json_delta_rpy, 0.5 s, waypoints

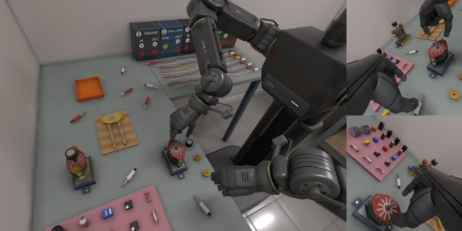R 539 -5 158, 0 2 -100, 100 4 0, 24, tips 13 14 105, 13 65 105, 6 37 63, -8 34 55, -18 33 50. L 500 166 173, -11 -22 -97, -90 43 0, 24, tips 13 -14 104, 12 -65 106, 5 -36 62, -8 -34 55, -18 -33 50. Base. Camera 741 267 619, -35 -58 -73, -90 42 9

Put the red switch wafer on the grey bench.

{"right": {"position": {"x": 8.2, "y": -3.2, "z": 0.5}, "rotation": {"roll": -1.5, "pitch": -0.4, "yaw": -2.5}, "thumb": {"thumb_x": 0.1, "thumb_y": -0.1, "thumb_z": 0.0}, "index": {"index_x": 0.0, "index_y": 0.1, "index_z": 0.0}, "middle": {"middle_x": 0.0, "middle_y": 0.0, "middle_z": 0.1}, "ring": {"ring_x": 0.0, "ring_y": 0.5, "ring_z": -0.2}, "little": {"little_x": 0.2, "little_y": 0.0, "little_z": 0.1}}, "left": {"position": {"x": -0.1, "y": -1.2, "z": -0.9}, "rotation": {"roll": 0.1, "pitch": 0.0, "yaw": 0.0}, "thumb": {"thumb_x": 0.1, "thumb_y": 0.0, "thumb_z": 0.0}, "index": {"index_x": 0.0, "index_y": 0.1, "index_z": 0.0}, "middle": {"middle_x": 0.0, "middle_y": 0.0, "middle_z": 0.1}, "ring": {"ring_x": -0.1, "ring_y": -0.7, "ring_z": -0.8}, "little": {"little_x": -0.2, "little_y": 0.0, "little_z": -0.4}}, "base": {"forward": -0.1, "left": 0.0, "turn_left": 0.0}}
